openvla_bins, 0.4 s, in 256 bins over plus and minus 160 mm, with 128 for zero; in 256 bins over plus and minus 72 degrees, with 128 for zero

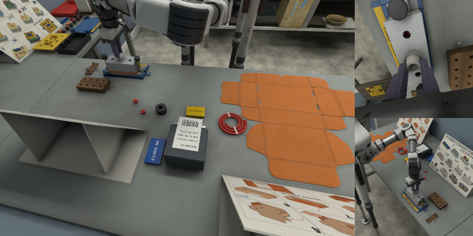R -259 -287 744, -5 56 83, -21 80 -56, 21. Base. Camera 524, -7 -59 -81

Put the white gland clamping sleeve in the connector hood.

129 130 132 128 128 128 88 128 128 128
